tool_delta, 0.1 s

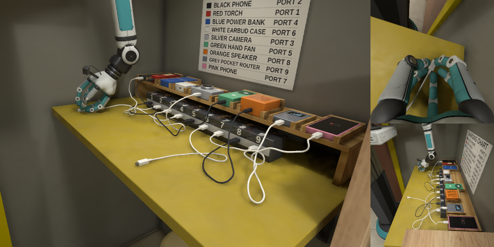R -356 281 916, -61 77 -20, -6 20 98, 23, tips 0 -20 147, 20 -6 147, 12 17 146, -7 16 144, -15 -9 144. Base. Camera 300, 2 34 94, 100 -5 0

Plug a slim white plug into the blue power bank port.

R495502503500500500491t500505500i495501500m497496500r498498502l499503502 B500500500
